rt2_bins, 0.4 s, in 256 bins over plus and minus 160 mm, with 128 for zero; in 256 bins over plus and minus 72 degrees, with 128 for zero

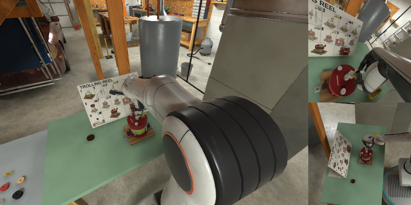R 532 -159 182, 1 -1 -100, 69 -72 1, 0, tips 24 50 155, 26 81 157, 9 62 103, -14 57 91, -30 56 82. Base. Camera 11 108 722, 64 -43 -63, -56 -83 0

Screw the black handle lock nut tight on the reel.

0 127 129 129 128 128 61 255 128 131 127 128 125 127 128 128 124 128 129 124 128 129 124 128 128 128
